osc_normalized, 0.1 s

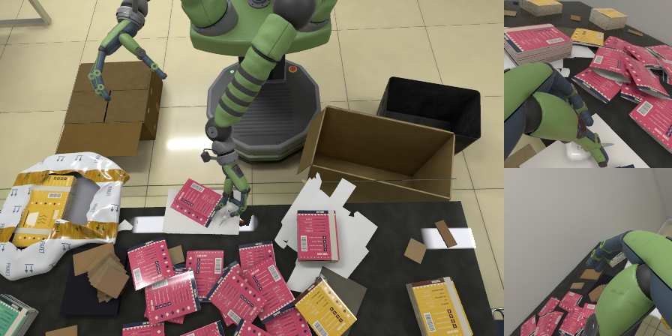R 590 -294 415, 81 37 -45, 46 -89 8, 118, tips 15 -28 141, 23 110 144, 6 110 144. L 787 -116 52, 57 -35 -75, -50 -86 3, 21, tips 16 -14 147, 15 -64 143, 6 -35 79. Camera 1098 14 1035, -42 -5 -91, 0 100 -5

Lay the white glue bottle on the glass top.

[0.000, 0.000, 0.000, 0.000, 0.000, 0.000, -1.00, 0.000, 0.000, 0.000, 0.000, 0.000, 0.000, 0.000, 0.000, 0.000, 0.000, 0.000, 0.000, 0.000, 0.000, 0.000, 0.65, 0.000, 0.000, 0.000, 0.000, 0.000, 0.000, 0.000, 0.000, 0.000]
